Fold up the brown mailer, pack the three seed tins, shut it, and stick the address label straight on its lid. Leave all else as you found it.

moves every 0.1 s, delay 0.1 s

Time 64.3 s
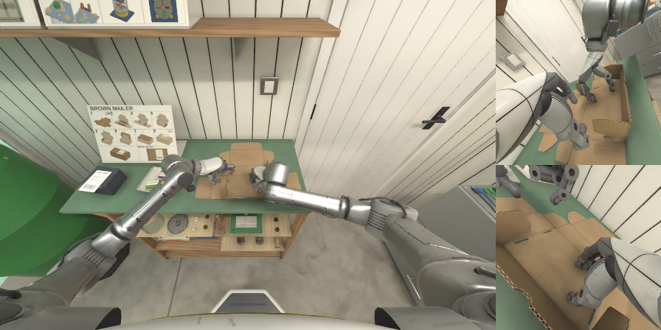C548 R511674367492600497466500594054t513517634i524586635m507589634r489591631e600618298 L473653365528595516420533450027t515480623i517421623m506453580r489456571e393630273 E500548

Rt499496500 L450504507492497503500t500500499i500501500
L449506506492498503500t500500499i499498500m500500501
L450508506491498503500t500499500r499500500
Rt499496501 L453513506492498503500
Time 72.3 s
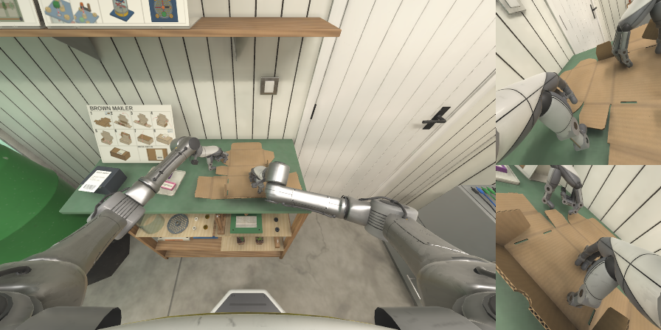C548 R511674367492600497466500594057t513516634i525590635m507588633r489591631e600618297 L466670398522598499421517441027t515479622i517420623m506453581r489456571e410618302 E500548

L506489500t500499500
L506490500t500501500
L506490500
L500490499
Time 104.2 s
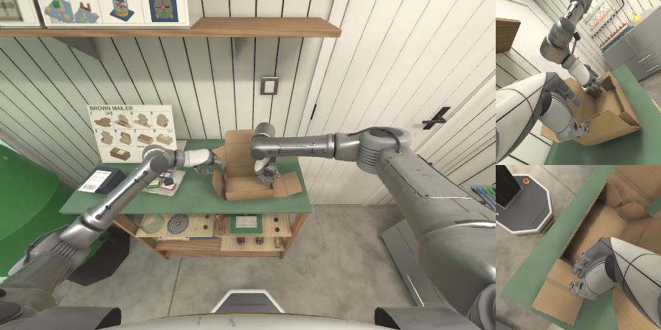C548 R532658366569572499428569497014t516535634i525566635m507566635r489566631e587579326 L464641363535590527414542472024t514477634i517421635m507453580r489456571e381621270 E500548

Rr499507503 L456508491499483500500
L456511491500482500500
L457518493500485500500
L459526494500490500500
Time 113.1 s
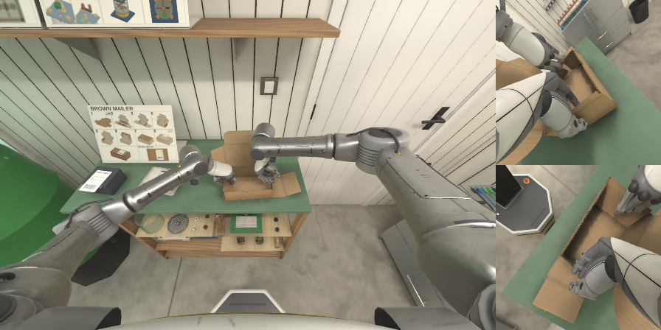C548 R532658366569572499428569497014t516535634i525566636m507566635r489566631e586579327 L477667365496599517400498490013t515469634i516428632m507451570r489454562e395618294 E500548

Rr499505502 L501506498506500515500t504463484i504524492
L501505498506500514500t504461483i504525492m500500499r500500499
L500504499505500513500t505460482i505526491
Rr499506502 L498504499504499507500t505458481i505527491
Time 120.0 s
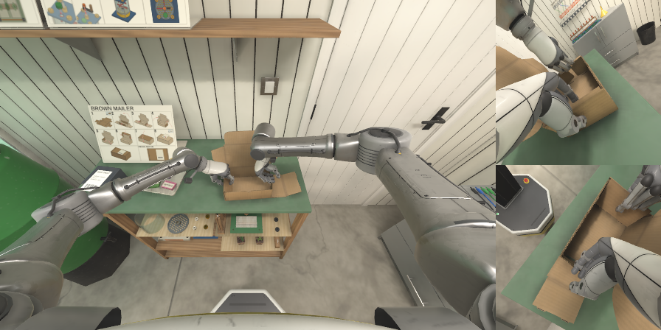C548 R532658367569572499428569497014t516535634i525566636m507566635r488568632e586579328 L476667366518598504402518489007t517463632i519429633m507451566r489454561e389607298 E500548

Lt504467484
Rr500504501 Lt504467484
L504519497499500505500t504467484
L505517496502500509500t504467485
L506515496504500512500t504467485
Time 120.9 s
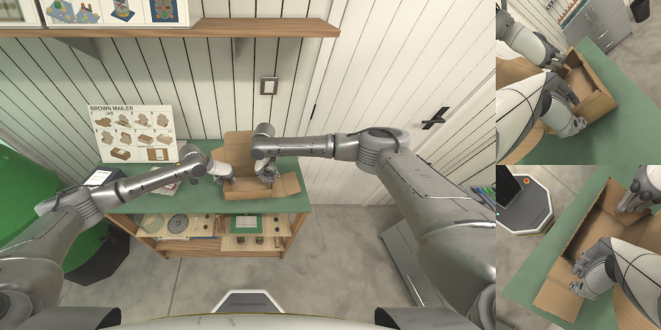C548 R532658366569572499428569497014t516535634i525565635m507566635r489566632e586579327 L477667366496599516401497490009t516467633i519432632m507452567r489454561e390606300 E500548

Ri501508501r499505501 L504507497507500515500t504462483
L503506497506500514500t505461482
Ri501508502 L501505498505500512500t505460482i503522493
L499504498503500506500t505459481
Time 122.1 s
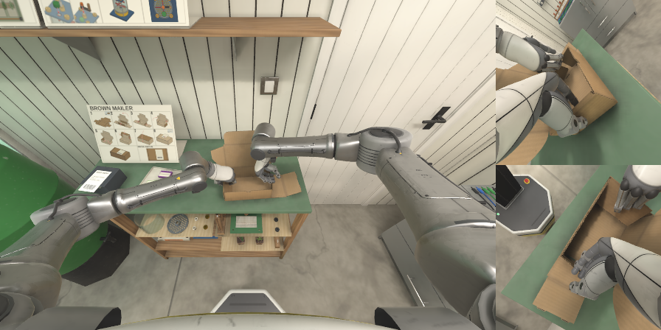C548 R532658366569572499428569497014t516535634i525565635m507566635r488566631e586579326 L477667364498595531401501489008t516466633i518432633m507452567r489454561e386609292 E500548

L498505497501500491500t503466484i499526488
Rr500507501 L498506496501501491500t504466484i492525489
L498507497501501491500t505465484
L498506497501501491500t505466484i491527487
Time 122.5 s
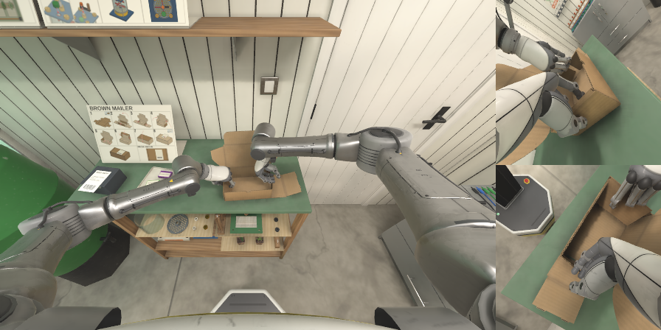C548 R532658366569572499428569497014t516535634i525566635m507566635r489566631e586579326 L476667364512594533402516488007t516464633i526431633m507452567r489454561e382610287 E500548

Ri501508502 L499505498501501491500t505469486
L500505499500500492500
L500505499500500494500
Rr499506502 L501505499495501497500t505470487
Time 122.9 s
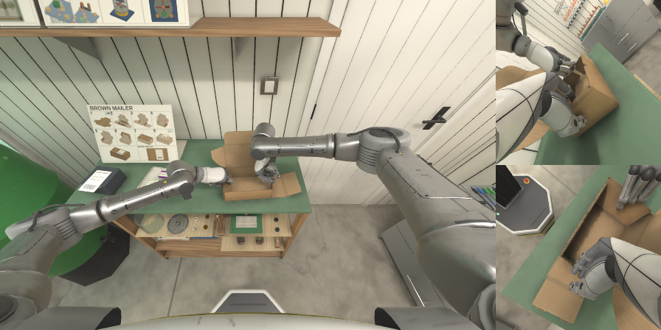C548 R532658366569572499428569497014t516535634i525566636m507566635r489567631e587579326 L476667364523591534405528489006t517463632i519431633m507452567r489454561e380609286 E500548

L503505501489502501500t505471487
L504506501485502504500t504471487
L504507501484503504500t504471487
L504510501486502503500t504471487
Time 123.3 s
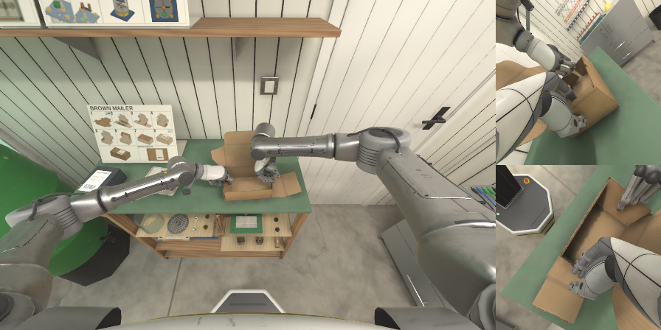C548 R532658366569572499428569497014t516535634i525566636m507566635r488567631e587579326 L476667365521596519403524489006t517463632i519431633m507452567r489454561e382602296 E500548

L504513500489501503500t504467485i503525490
Rr500505502 L503516499492501503500t504467484
Ri502507501r500505502 L503519499493501502500t504467484
L503520498t503467485
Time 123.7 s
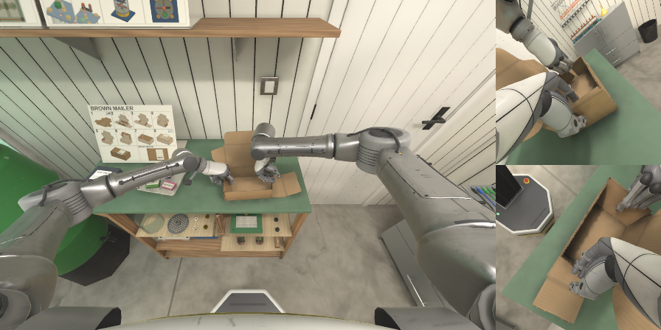C548 R532658366569572499428569497014t516535634i525566636m507566635r488567632e586579327 L476667366518598506402519489006t517463632i521431633m507451566r489454561e386600301 E500548

Lt503467485
Rr500504502 L503520497497500501500t504467485
Lt504467485
Rr500504501 Lt504467485
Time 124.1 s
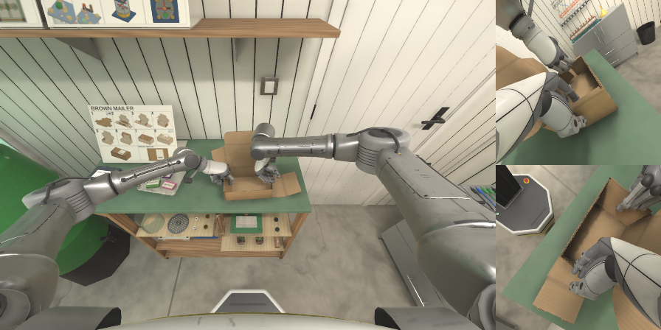C548 R532658367569572499428569497014t516535634i525565635m507566635r489567632e586579328 L476668366517598504402518489006t517463632i521431633m507451566r489454561e387600302 E500548

Lt504467485
Ri501508502 L504518497500500505500t504467485
Ri501509502r500504501 L505517496502500509500t504467485
L506515496504501512500t504467485
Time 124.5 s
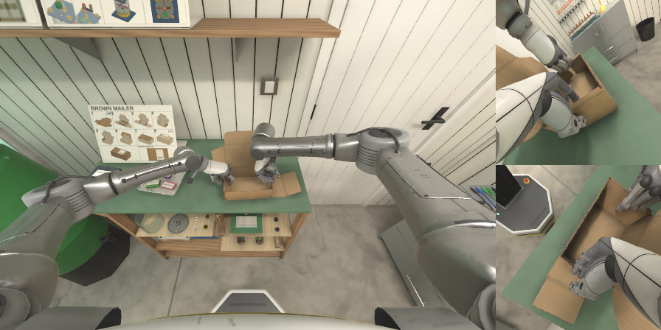C548 R532658367569572499428569497014t516535634i525565635m507566635r489566632e586579327 L476667366511599507401512489006t516463632i521432632m507451567r489454561e387599303 E500548

Rr500504501 L506513496506501514500t504467485
L505511496506501514500t504466484
L505510496506501514500t504465484
L504508496507501514500t504464483i500522492
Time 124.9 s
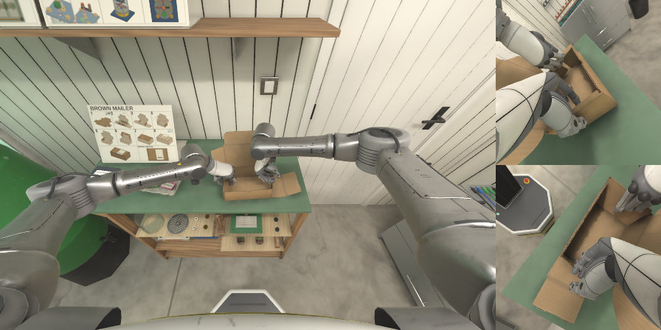C548 R532658366569572499428569497014t516535634i525565635m507566635r489566631e586579327 L477667365492598518401494490008t516467633i521434631m507452567r489454561e388598304 E500548

L504507496507501514500t504463482
L503505498506500513500t505462482
Rr499505501 L502503498506500511500t504461482
L500503499504500505500t505460482
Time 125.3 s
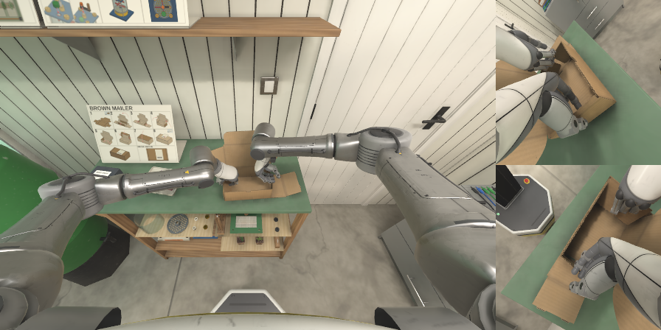C548 R532658366569572499428569497014t516535634i525565635m507566635r489566631e586579326 L477667364477594527403480489010t515469634i518434631m507452567r489454561e391600305 E500548

L499503499502500499500t505460481
Ri502509502 L497502499502500495500t505460481
L497502499502499493500t505460481
L497503499501499492500t504461482
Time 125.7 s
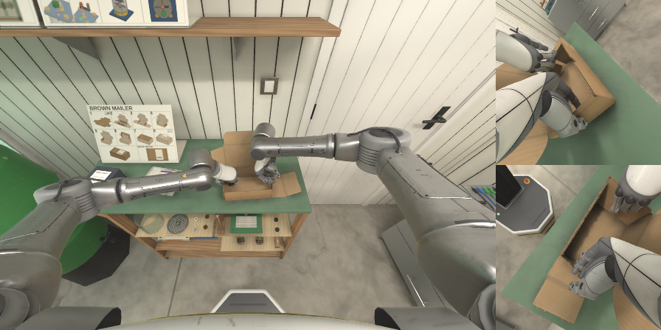C548 R532658365569572499428569497014t516535634i525565635m507566635r489566631e586579326 L477667364486595529401489489009t516467634i519433632m507452567r489454561e388601301 E500548

L498503499501499492500t504462482i503523491
Ri502510503r499506502 L498503499502499492500t504463483
L498503498502499491500t503465483i502524490
L499503498501500490500t503466484
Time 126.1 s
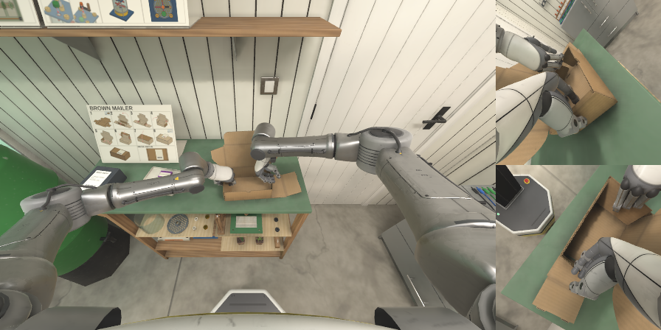C548 R532658366569572499428569497014t516535634i525565636m507566635r488566631e587579326 L476667364499595531401503488007t516465633i519432633m507452567r489454561e383603296 E500548

L499503498501500490500t503466484
L499503499501499490500t503466484i505525489
L499504499501499490500t502467485i505526489
Ri501510501 L499504498501500489500t502468485
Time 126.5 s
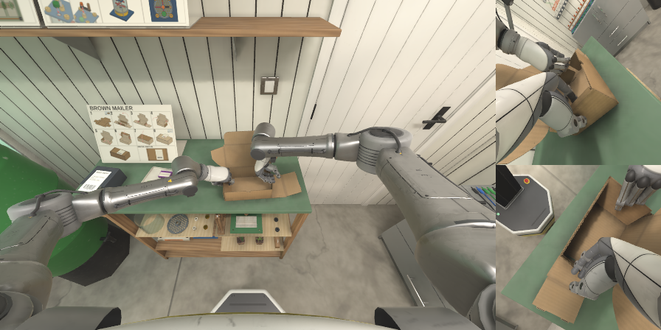C548 R532658366569572499428569497014t516535634i525566636m507566635r488566631e587579326 L476667364513594533402518489005t516463632i521431633m507452567r489454561e380603292 E500548

L500504497501500490500t502469486i501527488
L500504498501500492500t501470486i503528487
L501504498499500494500t501470486i505528487
Ri502509502r500506501 L502504499494500497500t501471487
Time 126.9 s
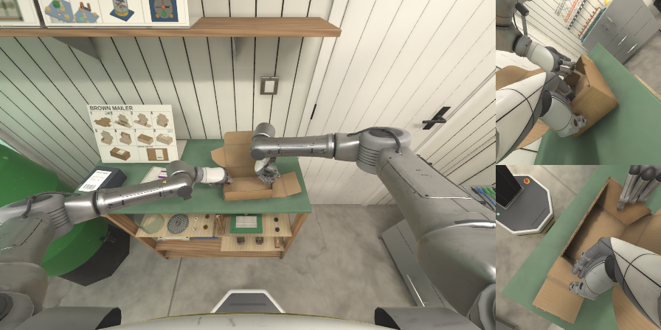C548 R532658366569572499428569497014t516535634i525566635m507566635r488566631e587579326 L476667365524591534405529490005t517462632i520431634m507451567r489454561e378600292 E500548

L504505499489502501500t500472488
L504505501486503504500t500472488
Rr500505502 L504506501484503504500t500471488
L504509500486503503500t500471488e518491522
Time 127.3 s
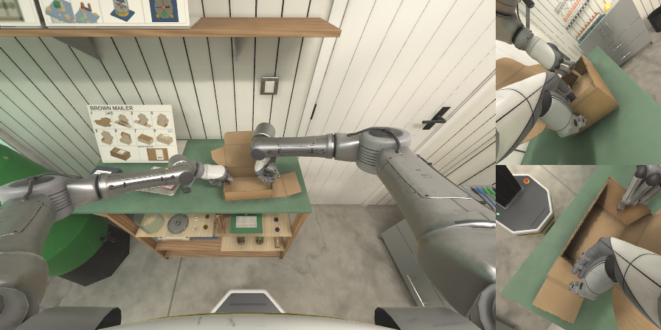C548 R532658366569572499428569497014t516535634i525566635m507566635r489567631e587579326 L476667365521597516403523489005t517462632i518431633m507451566r489454561e381591302 E500548

L504512500489502503500t503468485i503525490
Rr500504502 L504516499491501503500t503467484
Ri502508502 L503519499493501502500t503467484
Rr500503501 L503519498495500501500t504467484
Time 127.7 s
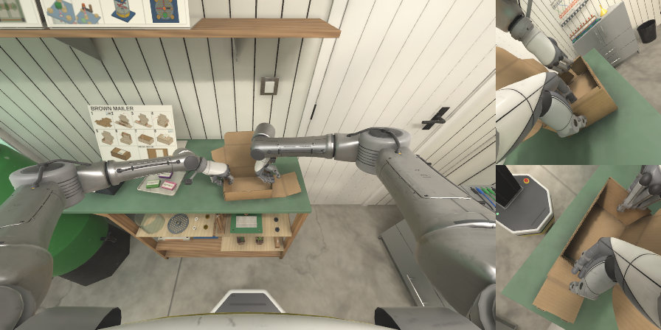C548 R532658367569572499428569497014t516535634i525566635m507566635r489568632e586579327 L476668366517598505402518490005t517463632i517432633m507451565r489454561e386589308 E500548

L503519498t504467484
Rr500502500 Lt504467484
Ri501509502 Lt504467484
Lt503473489i504519493
L503514498497500501500t501489497i502508498m500500501
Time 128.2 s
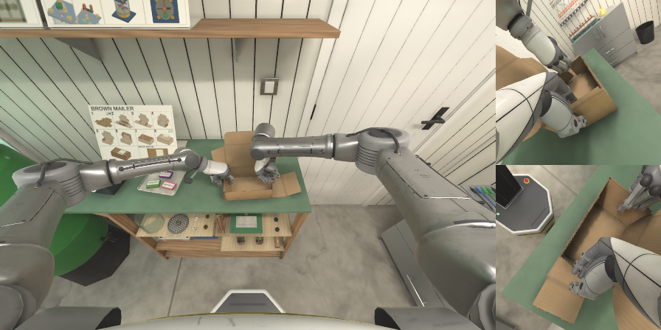C548 R532658367569572499428569497014t516535634i525565635m507566635r489567632e586579328 L476668366517598505402517489006t517463632i517432632m507451564r489454561e386589308 E500548

Rr500502500 L503509498498500502500t500501500i499500500
L503505497499500502500i499500500
Ri502510502 L502501497501500503500i499500500m500500501
Rr499504502 L502498497502500507500t500499500i500499500
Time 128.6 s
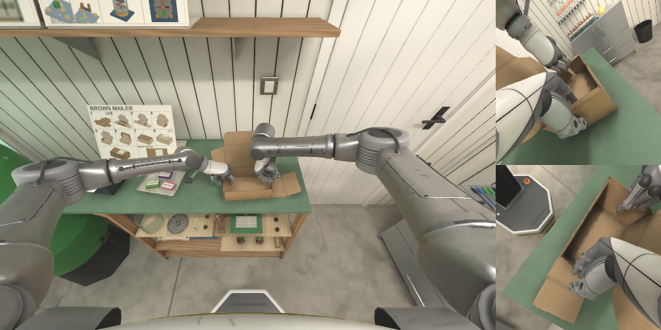C548 R532658366569572498428569496013t516535634i525564635m507566635r489565630e586579326 L476668365514599505402514490010t516467632i517430633m507451564r489454561e385587307 E500548

Ri502511502 L503498497504500511500t500501500i500497501m500501502r500500501
L504497497505500514500t500502500i500497501
Rr499505502 L504497497506501515500m500500501
L503497498506501516500e512494511
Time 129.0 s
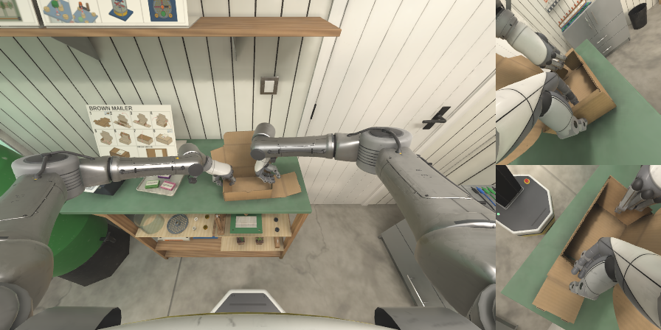C548 R532658365569572498428569497014t516535634i525566635m507566635r489565631e586579326 L476667364496599511400497491014t516468633i516426634m507451566r489454562e388583310 E500548

L503497498506500516500
Rr500505501 L503497498506500514500i500501499
Ri501510502 L502498499505500512500
Rr500506501 L502499499503500507500i501503499
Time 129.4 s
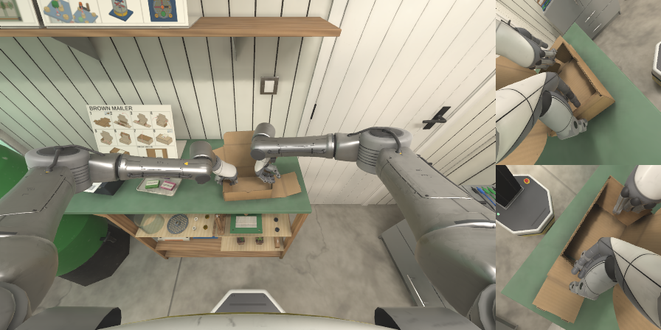C548 R532658365569572499428569497014t516535634i525566635m507566635r489565631e586578326 L476666364475595520403476490015t516469632i516424634m507451566r489454562e393582314 E500548

hold
L500500499i500504500
Li500504499
Rr499505502 Li500504499
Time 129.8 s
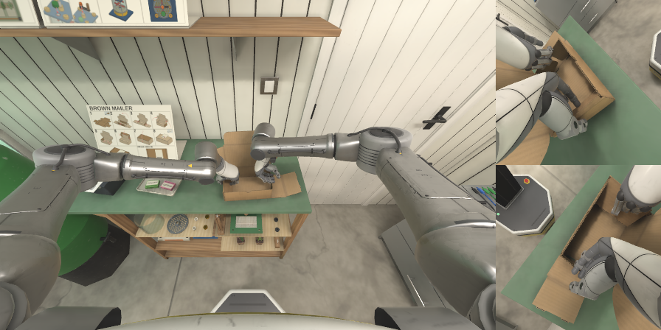C548 R532658365569572499428569497014t516535634i525566635m507566635r489566631e586578326 L477665364471593521404473490015t515469633i516425634m507451566r489454562e393582315 E500548

Lt499502502i500495502m500502514r500503510
Lt500500502
Ri502509502r500506502 Lt500499501
Lt501495500
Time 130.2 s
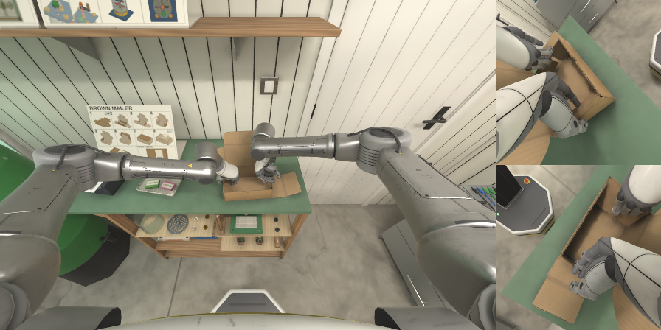C548 R532658365569572499428569497014t516535634i525566635m507566635r488566631e586579326 L477665364471593521404473490017t515470634i516420635m507453579r489457571e393582315 E500548

Lt501495500
hold
Lt501490497i502513498m500500499r500500499
Lt502475490i503528492m500500497r500500497
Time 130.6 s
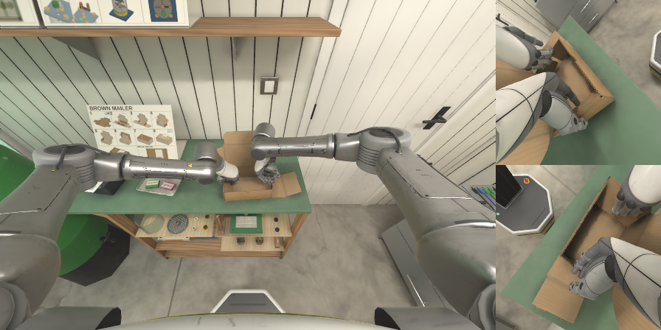C548 R532658365569572499428569497014t516535634i525566636m507566635r489566631e586579326 L476665364471593521404473490013t516466634i517422635m507453580r489457571e393582315 E500548

Lt505462481i506539484m500500496
Lt504462481i505533486m500500496r500500497
Lt505461480i506532486m500500497r500500497
Rr499506502 Lt504462481m500500497r500500497
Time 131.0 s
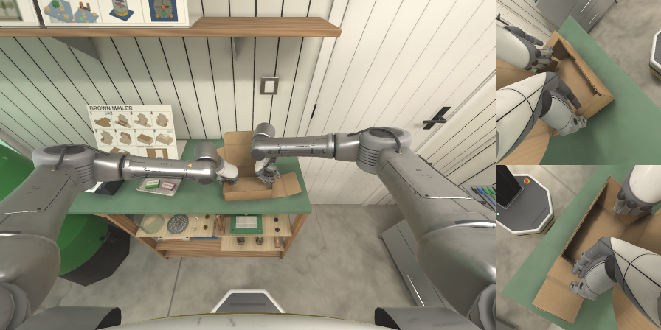C548 R532658365569572499428569497014t516535634i525566636m507566635r489566631e587579326 L476665364471593521404473490006t516463633i517429634m507453575r489457567e393582314 E500548

L502500499500500499500t504462481m500500497r500499497
L501500499500501496500t504462481m500500497r500499497
L500499499501501492500t504462480m500500497r500499497
Ri502508501 L499499499502500490500t504462480m500500497r500499497
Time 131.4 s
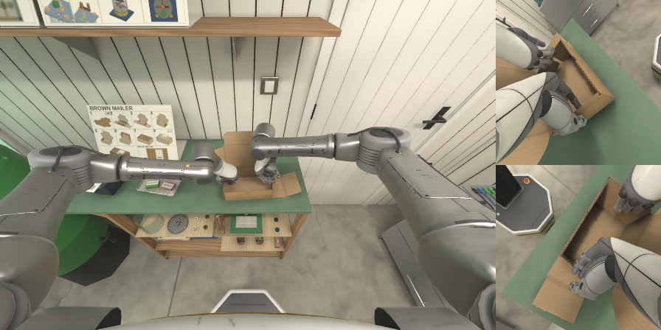C548 R532658365569572499428569497014t516535634i525566635m507566635r489566631e587579326 L476665364478595522403480490004t517462633i517430634m507453571r489456563e390583312 E500548

L499500498502500489500t504463481m500499497
L499500498501500488500t504464481r500499498
Rr499507502 L499500499501500487500t503465482i505532486m500499499r500498499
Ri501509502 L499500499501500487500t503465482
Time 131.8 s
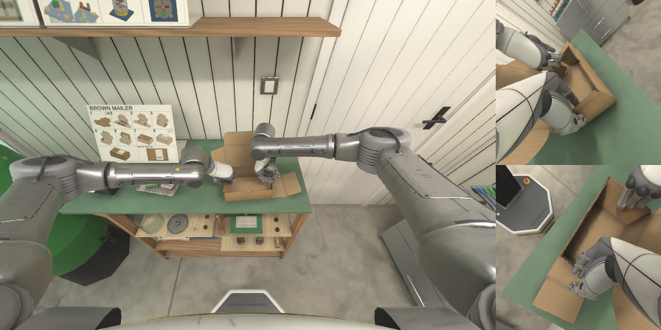C548 R532658365569572499428569497014t516535634i525565635m507566635r489566631e587579326 L475665364496597524401498489003t517460632i518430634m507452568r489454560e384585306 E500548

L500501499501500488500t503466483
Ri501509503 L500501498502500488500t503467483i504533485
L500501498502500487500t503468484
L500502498501500487500t503468484
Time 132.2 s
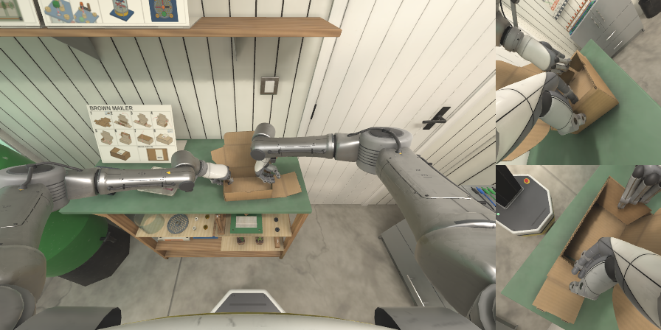C548 R532658365569572499428569497014t516535634i525565636m507566635r489566631e587579326 L475665364513596526402517490001t517458632i519430635m507452568r489453560e379586302 E500548

Ri502509502 L500502498501501487500t503469484i504533484
L499502499501500488500t503469485e500486506
L500502500501499489500t502470485
L501501499501500491500t502471486i505534484
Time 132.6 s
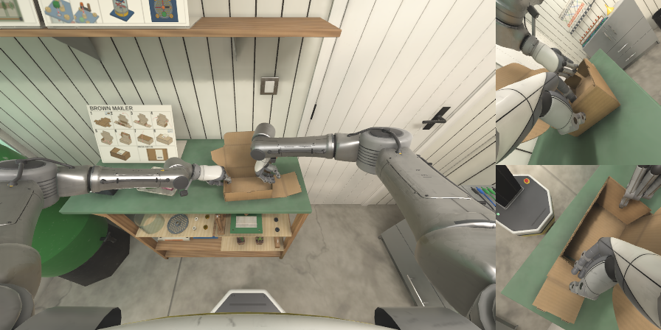C548 R532658366569572499428569497014t516535634i525565636m507566635r488566632e586579326 L474666364530591528406534490000t518456631i517429635m507452568r489453560e377584301 E500548

L501501499501500492500t502472486
Lt502472486
Lt502473486i505535483
Lt501474487i504536482
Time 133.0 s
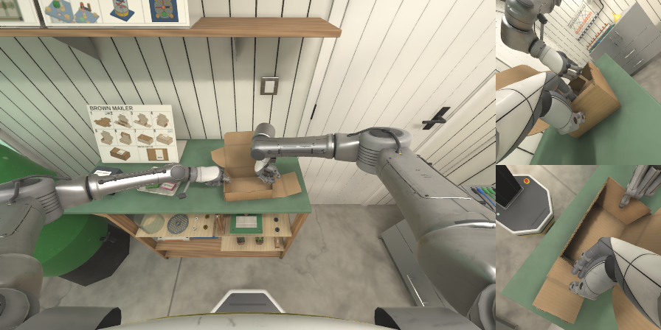C548 R532658366569572499428569497014t516535634i525565636m507566635r489566632e587579326 L474666364536589528409540490000t518455631i518429635m507452568r489453560e376591296 E500548

Lt502474487
Lt501473487
Rr500507501 L503500498t501474487
Lt501474487e502511496
Ri502510501 Lt501474487e502522488
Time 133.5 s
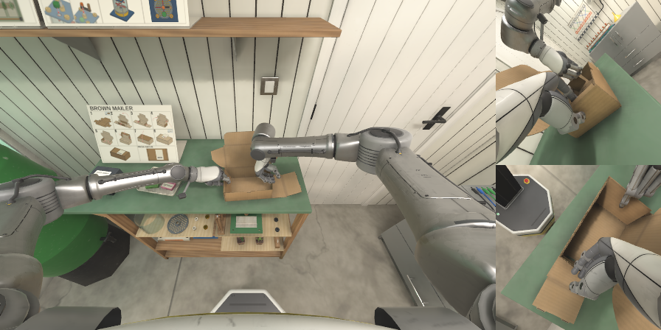C548 R532658366569572499428569497014t516535634i525565636m507566635r489566631e587579326 L474666364536589528409540490000t518456631i519429635m507452568r489453560e376592295 E500548

Lt501474487e504530483
Rr499507502 Lt501474487e506533481
Lt501474487e509535481
Lt501474488e508527486
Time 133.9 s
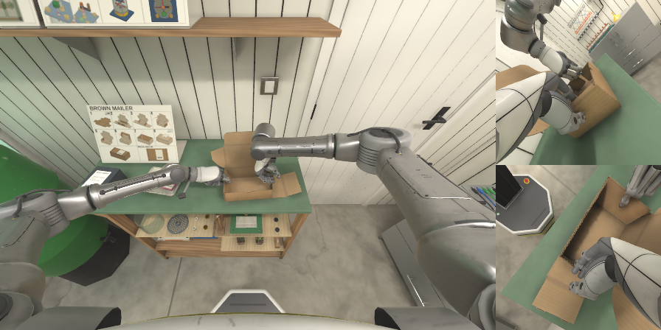C548 R532658365569572499428569497014t516535634i525566635m507566635r489566631e587579326 L474666364536589528409540490000t518456631i519429635m507452568r489453560e377604287 E500548

Ri502509502 Lt501474488
Rr499507503 L503500499t501474488
Lt501474488
Ri501509503 Lt501474488
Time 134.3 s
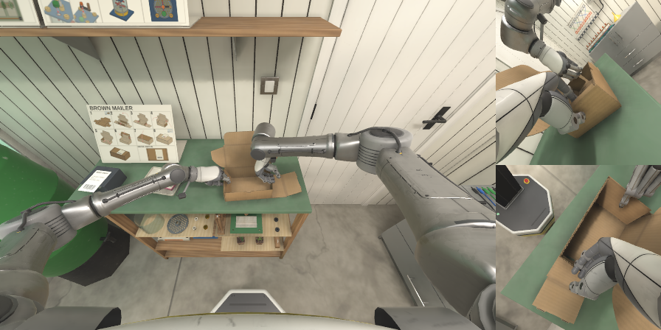C548 R532658366569572499428569497014t516535634i525566635m507566635r489566632e587578326 L474665364536589528409540490000t518456631i519429635m507452568r489453560e378606286 E500548

Rr499507502 L501499499500500500500t501474488
Lt501474488
Lt501475488
Lt501475488
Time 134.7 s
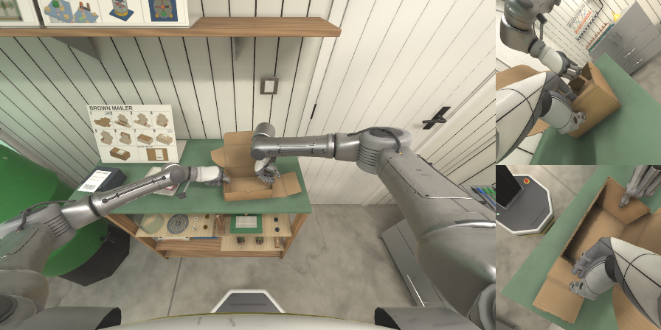C548 R532658366569572499428569497014t516535634i525566636m507566635r489566632e587578326 L474665364535589528409539490000t518456631i519429635m507452568r489453560e378606286 E500548

Lt501476489i504535483
L502500499t500488496i501518494
Ri502509501 L503500499500500499500t500501500i501500500
Rr499506502 Li500499500
Ri502508501 L503501499500500499500
Lt500500499i500501500
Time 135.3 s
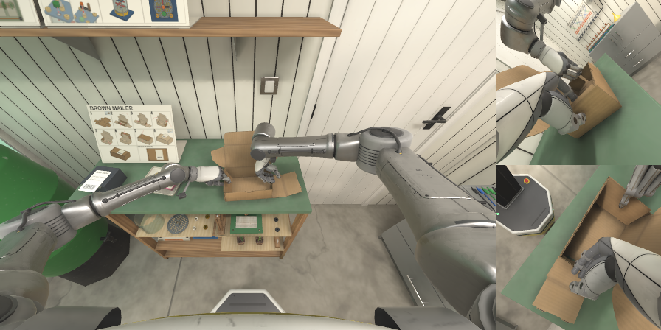C548 R532658366569572499428569497014t516535634i525566635m507566635r488566632e587579326 L474665364536589528409540490003t517458631i519426636m507452568r489453560e378607286 E500548

Lt500501500i501501500
Lt499505501i500497500m500500501r500501501
Ri502509502 Lt498513502i499495499m500501506r500502505
Rr500508501 Lt497517502i498495499m500502508r500503507
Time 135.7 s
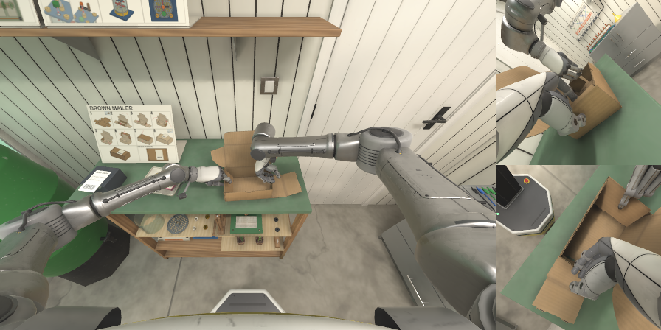C548 R532658366569572499428569497014t516535634i525566635m507566635r488565631e587579326 L475665364537589528409541490009t517462632i518422636m507452569r489454561e378607286 E500548

Lt498512502i498497500m500501508r500502507
L501499500500500504500t499504501i498498500m500500506r500501505
Rr500508502 L503499500499500510500i498500500r500500503
L505498500498500515500
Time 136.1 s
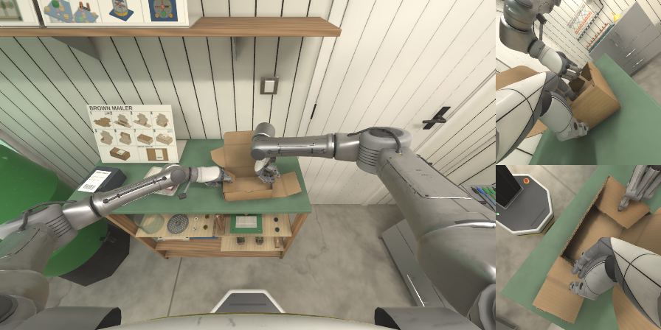C548 R532658366569572499428569497014t516535634i525566635m507566635r489566631e587578326 L475666364533590528407536490025t514476634i516417635m507453579r489456570e378605288 E500548

L506498499498500517500t500499500i500502500r500500501
Ri501508503r499507503 L506499499498500518500m500500501
L506500499498500518500i501503500
L507500500499500518500m499499502
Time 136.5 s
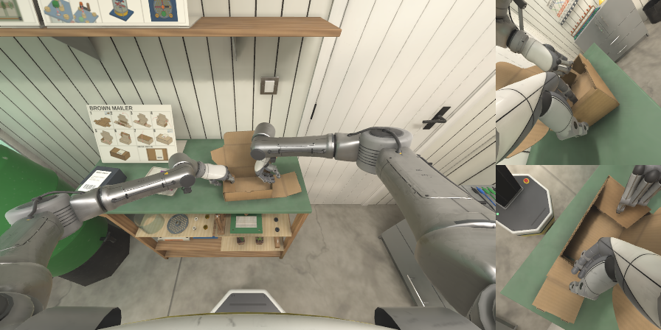C548 R532658366569572499428569497014t516535634i525566636m507566635r489566631e587578326 L476665364509597525401511490023t514475634i515418635m507453579r489456571e383603295 E500548

L506500500499499518500
Ri501508501 L506501500498499518500i501502500
L505502500498500518500
Rr500508502 L505504500498500518500m501500500
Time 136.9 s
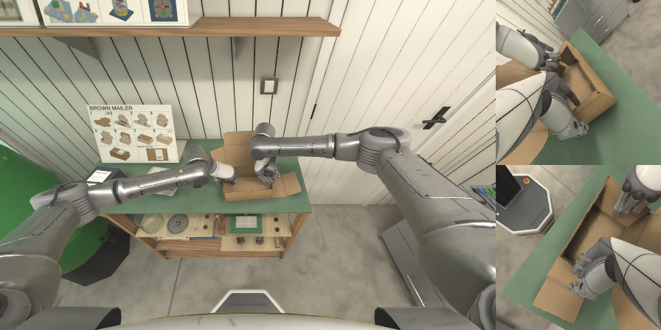C548 R532658366569572499428569497014t516535634i525566636m507566635r488566631e586578326 L477666364482596522402484489023t514475634i516419635m506453581r489456571e391601304 E500548

L505506500498500518500
L504506499498500516500
L503505499499500514500
Ri502508501 L502504499499500510500
